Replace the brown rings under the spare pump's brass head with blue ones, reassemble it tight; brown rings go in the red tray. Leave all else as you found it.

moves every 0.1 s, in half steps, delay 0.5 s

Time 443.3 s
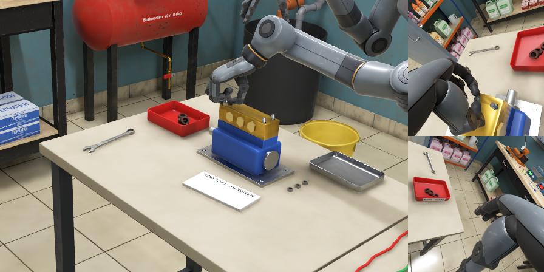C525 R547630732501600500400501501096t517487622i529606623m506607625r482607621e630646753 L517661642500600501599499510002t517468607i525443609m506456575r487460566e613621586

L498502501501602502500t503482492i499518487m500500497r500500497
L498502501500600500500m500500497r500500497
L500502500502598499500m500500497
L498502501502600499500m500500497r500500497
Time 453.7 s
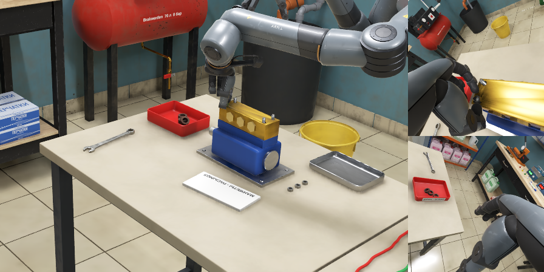C525 R546630732501600500400501501096t517487622i529606623m506607625r482607621e630645753 L516662643501600500502500400009t517471607i525436609m506456573r487460565e594604588

L502500499498400501500t500495500
L502498499498398501500t500496500i500505500
L501498497498396501500i500505500
L501500497498412501500t500498500i500505500
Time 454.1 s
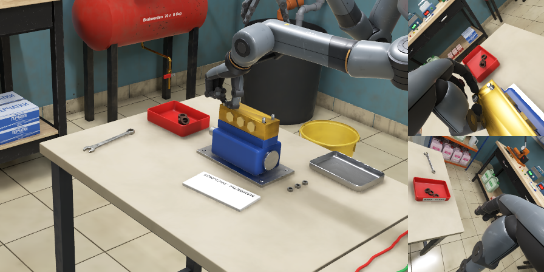C525 R547630732501600500400501501096t517487622i529606623m506607625r482607621e630645753 L517661642501600500568499426009t517471607i525436609m506456574r487460567e607606579

L502502499498452501500t500503500i500503500
L500502500498500501500t501496498i500505497m500500499r500500499
L500504500497552499500t502489494i499511492m500500497r500500497
L500504500499588498500t503481491i499516488
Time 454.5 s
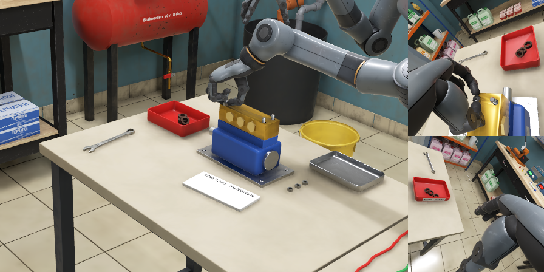C525 R547630732501600500400501501096t517487622i529606623m506607625r482607621e630645753 L517661642501600501600499491002t517467607i525441609m506456575r487460567e614618583

L498504501500600500500t503482491m500500497r500500497
L498502501501600502500t503482492i499518488m500500497r500500497
L498504501502600499500m500500497r500500497
L498504501502598499500m500500497r500500497
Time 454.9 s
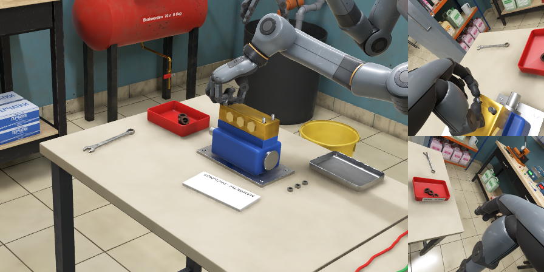C525 R546630732501600500400501501096t517487622i529606623m506607625r482607621e630645753 L517661642500600501599500512002t517468607i525443610m506456575r487460566e613624589

L498504501500598500500m500500497r500500497
L498504501500602500500t502488495i499513493m500500499r500500499
L499504503502604499500t500497499i500503499m500500501r500500501
L501504502502590499500t499500500i500500499m500500502r500500502
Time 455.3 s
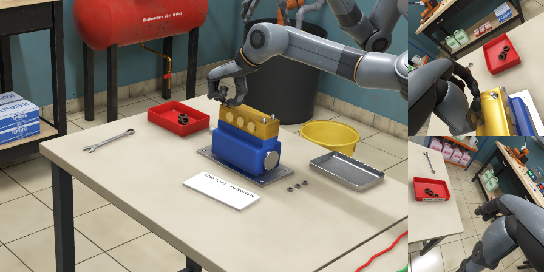C525 R547630732500600500400500501096t517487622i529606623m506607625r482607621e630645753 L517661642500600500582500443000t517466607i525443609m506456571r487460562e612613580

L501504502502554499500t498501499i500499499
L501504502500522500500t499502499i500498499
Lt499503500i500497500
Lt500506501i501494500m500500501r500500502
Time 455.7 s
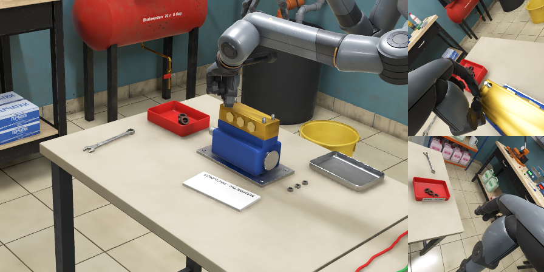C525 R547630732500600500400500501096t517487622i529606623m506607625r482607621e630645753 L516661643500600500523500403001t519467607i525442610m506456568r487460559e601605582

Lt500505501m500500503r500500503
Lt500501501i500497500m500500504r500500504
L500498500500488500500t500499500m500500504r500500503
L499500498500456500500r500500503
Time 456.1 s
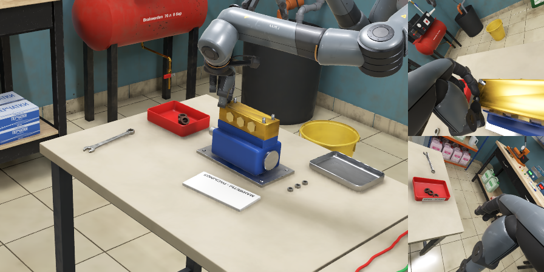C525 R546630732501600500400501501096t517487622i529606623m506607625r482607621e630645753 L516661643500600500489500401004t517468607i525441609m506456570r487460561e593604590

L500500496500426500500
L501500495500416500500
L502500496500412500500
L502502499500412500500
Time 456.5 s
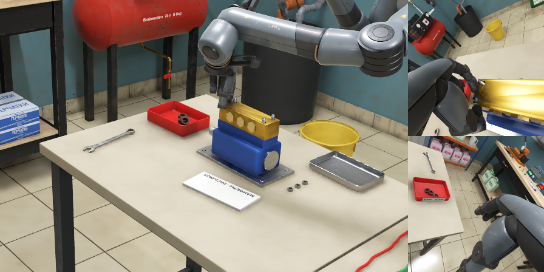C525 R546630732501600500400501501096t517487622i529606623m506607625r482607621e630645753 L517661643500600500489500401011t517473608i526436609m506456572r487460564e593604590

L501500502501424502500t500497500i500504500
L501498502501456502500t500496500i499505500
Li499505500
Li499505500
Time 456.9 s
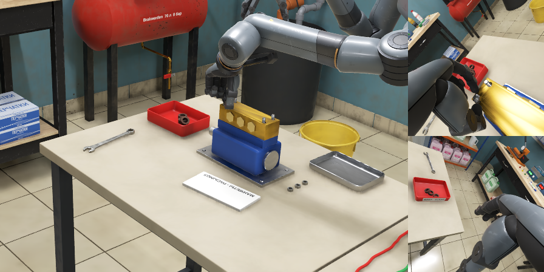C525 R547630732501600500400501501096t517487622i529606623m506607625r482607621e630645753 L516661642501600500542499409009t517472607i526436609m506456575r487460567e602605582

Lt500498500i499505500
Lt500501500i499506499
Lt501497498i500505497r500500499
Lt501490494i499511492m500500497r500500497
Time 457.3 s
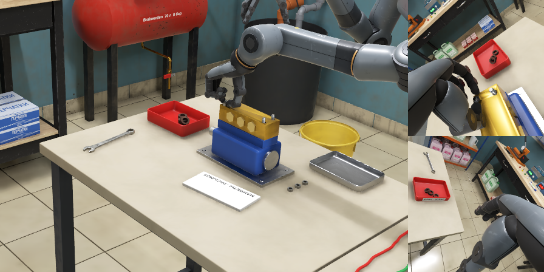C525 R547630732501600500400501501096t517487622i529606623m506607625r482607621e630645753 L517661642500600500577500436005t517469608i525440609m506456575r487460567e610607578

Lt503483491i499516488
Lm500500497r500500497
Lt503482492i499518488m500500497r500500497
Lt503481491i499519487m500500497r500500497
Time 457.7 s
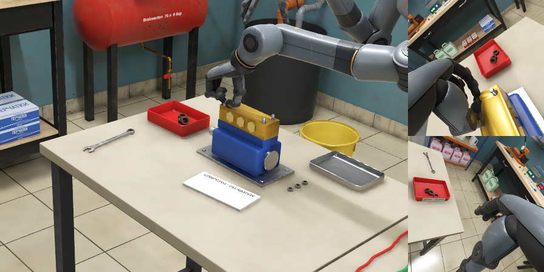C525 R546630732501600500400501501096t517487622i529606623m506607625r482607621e630645753 L516661642500600500577500436002t517469608i525443610m506456575r487460567e610607578

L502500499500506500500m500500497r500500497
L500502500500524500500m500500497r500500497
L500502500500538500500m500500497
L501502502500544500500m500500497r500499498
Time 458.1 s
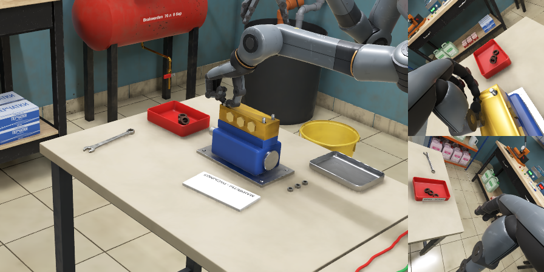C525 R546630732501600500400501501096t517487622i529606623m506607625r482607621e630645753 L516661642500600500577500436002t517468607i525443610m506456571r487460563e610607578

L501502502500546500500
L501502502500548500500m500500497r500499498
L501502502500548500500
L501502502500546500500
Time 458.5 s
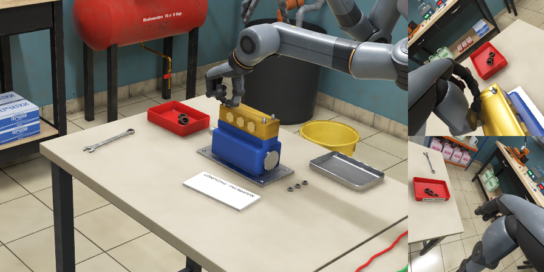C525 R546630732501600500400501501096t517487622i529606623m506607625r482607621e630645753 L516661642500600500569500428001t518467607i525443610m506456568r487460560e609606578

L501502502500546500500m500499500r500498499
L501502502500548500500
L500502500500542500500t501488494i499513491r500499500
L500502500499526498500t500497498i500503498m500501500r500501501
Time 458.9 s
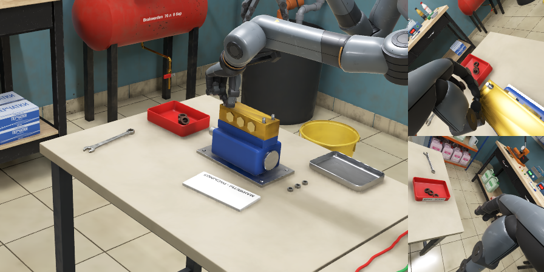C525 R546630732500600500400500501096t517487622i529606623m506607625r482607621e630645753 L516661643500600500540500408001t518467607i525443610m506456564r487459557e604604580

Lt499500500i500499500
Lt499501500r500501500
Lt499502500i500498500
Lt500503500i500497500
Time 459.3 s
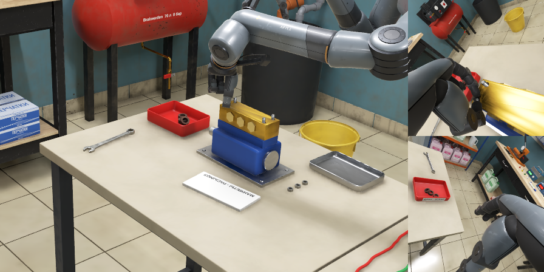C525 R547630732500600500400500501096t517487622i529606623m506607625r482607621e630645753 L517661643500600500508500400002t519468608i525443610m506455564r486457556e597604585

Lt500506500i501492499m500500503r500501503
Lt500503500i501494499m500500506r500501505
Lt499500500i500497499m500501507r500501507
Lm500500506r500501506
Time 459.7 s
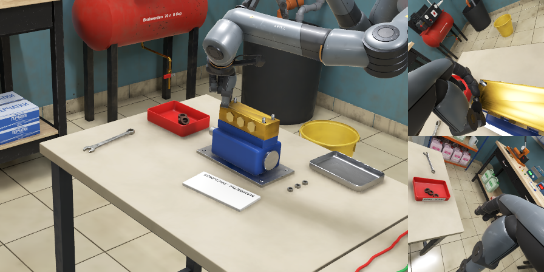C525 R547630732501600500400501501096t517487622i529606623m506607625r482607621e630645753 L517661643501600500500500400003t518468608i525442610m506456564r487458557e595603587

L500500500m500500505r500500505
Lm500499504
hold
hold
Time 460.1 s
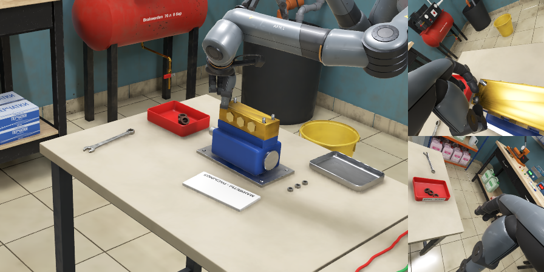C525 R546630732501600500400501501096t517487622i529606623m506607625r482607621e630645753 L517661643501600500500500400011t518473608i526435609m506456568r487459560e595604588

L508478490500494500500t500501500i500499500
L522460475500484500500
L548470443500466500500
L573490416500452500500
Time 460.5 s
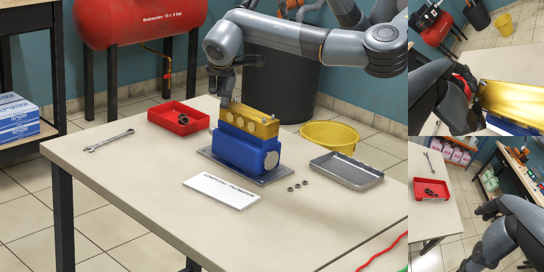C525 R546630732501600500400501501096t517487622i529606623m506607625r482607621e630645753 L517661643501600500500500400009t517471608i526436609m506457573r487460566e595604588

L585496404500444500500
L586498406502442499500e625426425
L583508410502444499500
L578522416500446500500
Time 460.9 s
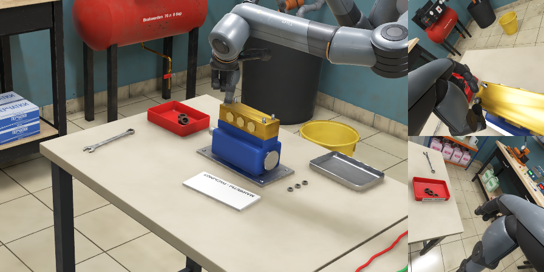C525 R546630732501600500400501501096t517487622i529606623m506607625r482607621e630645753 L520656640500600500509500400010t517472608i526435609m506456575r487459566e598602583

L568552426499454498500
L555584441501464497500
L539608453500472500500
L528616465500480500500
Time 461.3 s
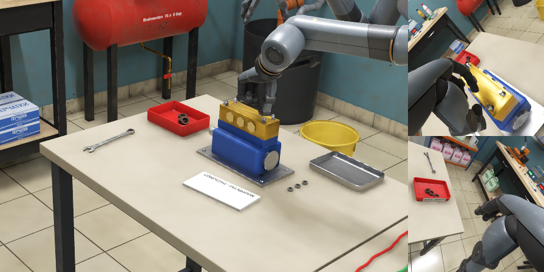C525 R547630731501600500400501501096t517487622i529606623m506607625r482607621e630646753 L537655619500600500549500413010t517472608i526435609m506456575r487460566e624591565

L520602479500488500500
L513580487498492501500
L508556493498494501500
L501534497
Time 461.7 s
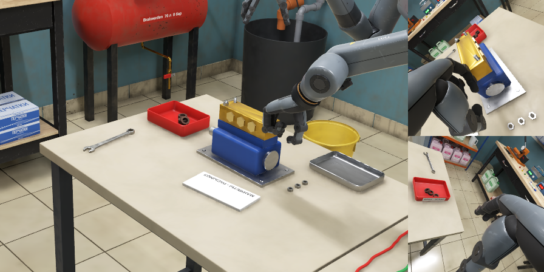C525 R547630732501600500400501501096t517487622i529606623m506607625r482607621e630646753 L551669604500600501574500433010t517472608i526435609m506456575r487459566e640577560

L500516500
L498504501
L500500500
hold
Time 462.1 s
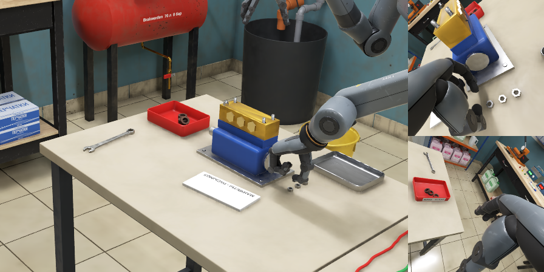C525 R546630732501600500400501501096t517487622i529606623m506607625r482607621e630646753 L555688600500600501579500439010t517472608i526435609m506456575r487460566e643590561

hold
hold
L501502502500506500500
L503504505500514500500
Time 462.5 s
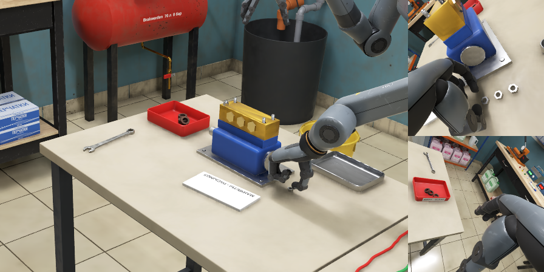C525 R546630732501600500400501501096t517487622i529606623m506607625r482607621e630646753 L555692599500600501580500440010t517472608i526435609m506456575r487460566e643594562

L506508506500520500500
L507512508500520500500
L504512507500514500500
L502510503
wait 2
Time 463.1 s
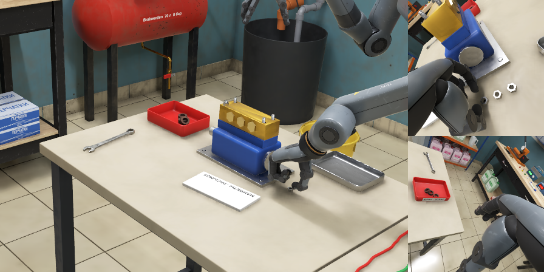C525 R546630732501600500400501501096t517487622i529606623m506607625r482607621e630646753 L555693600500600501578500438010t517472608i526435609m506456575r487460566e642593562

hold
L500502500
L500504500
L500508500
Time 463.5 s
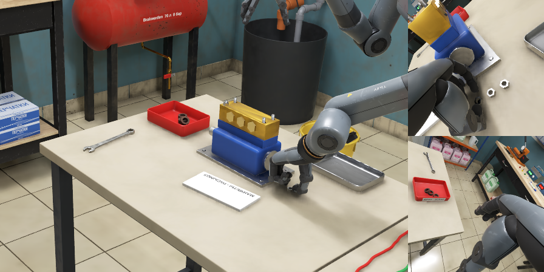C525 R546630732501600500400501501096t517487622i529606623m506607625r482607621e630646753 L556695601500600500570500429010t517472608i526435609m506456575r487460566e640594562

L500508500
L500508500
L500500500
hold
hold
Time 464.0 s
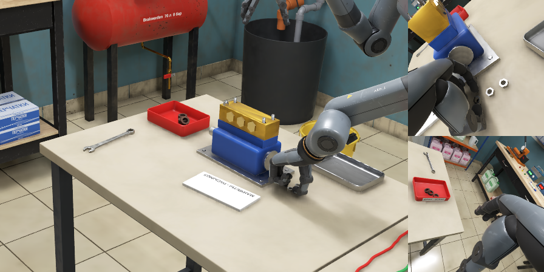C525 R546630732501600500400501501096t517487622i529606623m506607625r482607621e630646753 L556696601500600500570500429010t517472608i526435609m506456575r487460566e640595562

hold
hold
hold
hold
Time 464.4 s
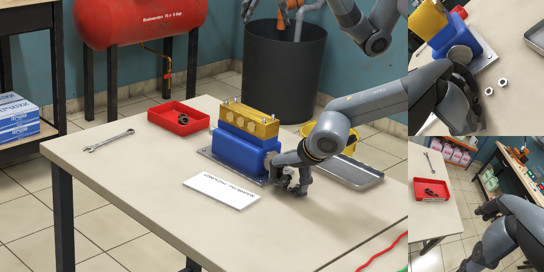C525 R547630732500600500400500501096t517487622i529606623m506607625r482607621e630646753 L556697601500600500570500429010t517472607i526435609m506456575r487459566e640595562

Lt500498500i500502500
L500500500500502500500t500495500i500505500
hold
Li500505500
Li500505500
Li500505500
Lt500502500i500500499
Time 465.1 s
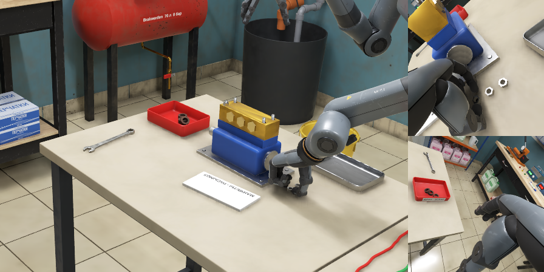C525 R546630732501600500400501501096t517487622i529606623m506607625r482607621e630646753 L556697601500600500570500429009t518471607i526436609m506456575r487459566e640595562

L500500500t500499499i500501499m500500499r500500499
Lt501497498i500502498m500500497r500500497
L500496500
L500492500t501496499i500504499m500500497r500500497
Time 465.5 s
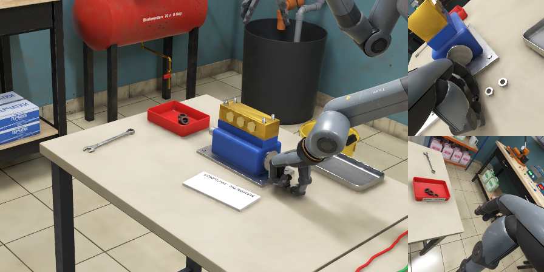C525 R546630732501600500400501501096t517487622i529606623m506607625r482607621e630646753 L556697601500600500570500428002t518467607i525441609m506456575r487459566e640595562

L500488500t500496499m500500497r500500497
L501484502m500500497
L501482502t500496499i499505498m500500497r500500497
L500482500m500500497r500500497
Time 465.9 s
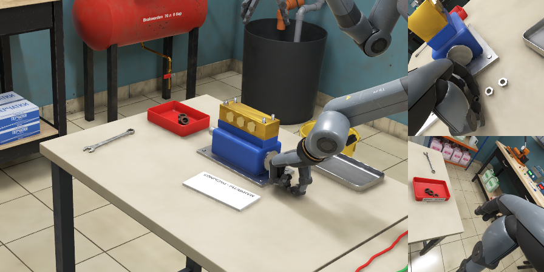C525 R546630732501600500400501501096t517487622i529606623m506607625r482607621e630646753 L556697601500600500570500428002t518468607i525443608m506456573r487459565e640595562

L500488500m500500497
Lt501495499m500500497r500499498
hold
Lt501495498m500499498r500499498
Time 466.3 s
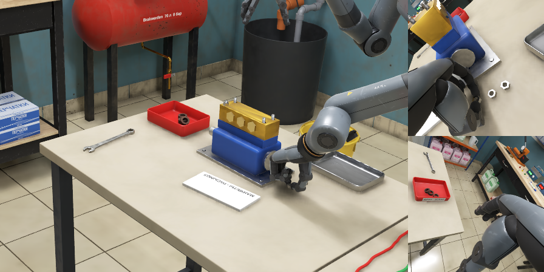C525 R546630732501600500400501501096t517487622i529606623m506607625r482607621e630646753 L556694601500600500570500428001t517467607i525443609m506456569r487459561e640593562

L500496500
L499472503500498500500
L496442505500496500500
L489410513499490498500
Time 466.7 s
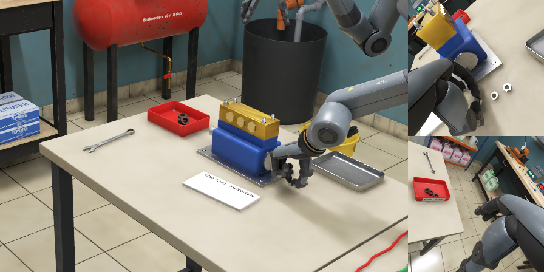C525 R546630732501600500400501501096t517487622i529606623m506607625r482607621e630646753 L556692601500600500570500428001t517467608i525444609m506456565r487459558e640591561

L484390524499484498500
L475388536500476500500
L467396546500468500500
L454414563499456498500
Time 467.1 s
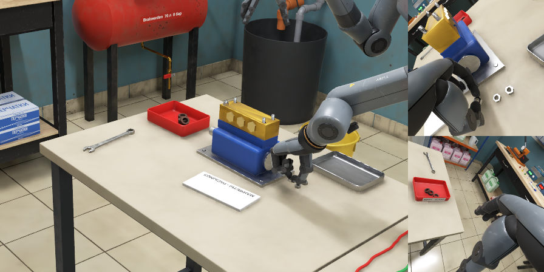C525 R546630732501600500400501501096t517487622i529606623m506607625r482607621e630646753 L556687601500600500570500429001t517467608i525444609m506455564r487458557e641589561

L442434577500444500500
L431464584501436502500
L427488588501434502500
L426500594500434500500
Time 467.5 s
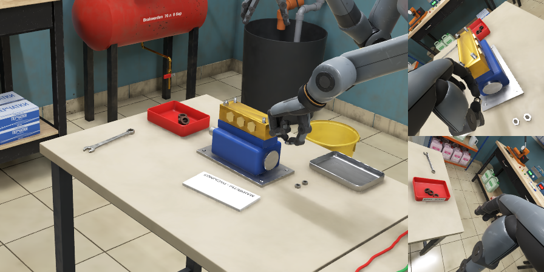C525 R546630732501600500400501501096t517487622i529606623m506607625r482607621e630646753 L551665607500600500580500440001t517467608i525444609m506455564r487458557e641574560

L430502596500434500500
L441502585498444501500
L456504566498458501500
L474510539498474501500
